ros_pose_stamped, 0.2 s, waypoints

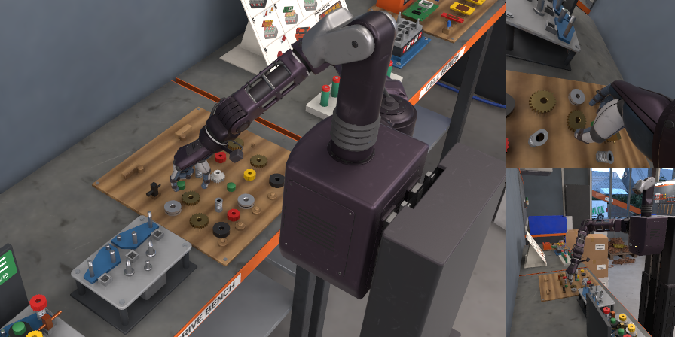R 474 -129 930, 1 0 -100, 68 73 1, 32, tips 13 9 104, 13 70 105, 5 37 63, -8 34 56, -18 33 50. Base. Camera -275 717 1990, 42 -61 -67, -81 -59 3
pose: {position: {x: 0.4739, y: -0.1288, z: 0.9305}, orientation: {x: 0.367, y: 0.930, z: 0.002, w: 0.002}}
gripper: {position: 0.0317}
thumb: {thumb_x: 0.0127, thumb_y: 0.0090, thumb_z: 0.1043}
index: {index_x: 0.0128, index_y: 0.0699, index_z: 0.1052}
middle: {middle_x: 0.0051, middle_y: 0.0366, middle_z: 0.0625}
ring: {ring_x: -0.0080, ring_y: 0.0341, ring_z: 0.0559}
little: {little_x: -0.0181, little_y: 0.0329, little_z: 0.0502}
base: {forward: 0.0000, left: 0.0000, turn_left: 0.000}

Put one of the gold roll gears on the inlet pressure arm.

pose: {position: {x: 0.4738, y: -0.1287, z: 0.9260}, orientation: {x: 0.367, y: 0.930, z: 0.002, w: 0.002}}
gripper: {position: 0.0321}
thumb: {thumb_x: 0.0127, thumb_y: 0.0088, thumb_z: 0.1043}
index: {index_x: 0.0128, index_y: 0.0701, index_z: 0.1052}
middle: {middle_x: 0.0051, middle_y: 0.0373, middle_z: 0.0626}
ring: {ring_x: -0.0080, ring_y: 0.0336, ring_z: 0.0556}
little: {little_x: -0.0179, little_y: 0.0322, little_z: 0.0501}
